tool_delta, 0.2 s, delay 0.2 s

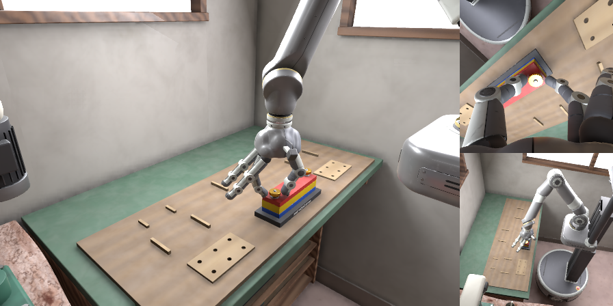R 117 413 711, 0 100 0, -99 0 -16, 35, tips 0 -30 176, 30 122 159, 0 28 178, -30 125 157. Base. Camera 516, 0 40 92, 100 0 0

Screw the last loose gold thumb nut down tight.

R501499500500500399501t500500499i500503497m500500500r500499500 B500500500
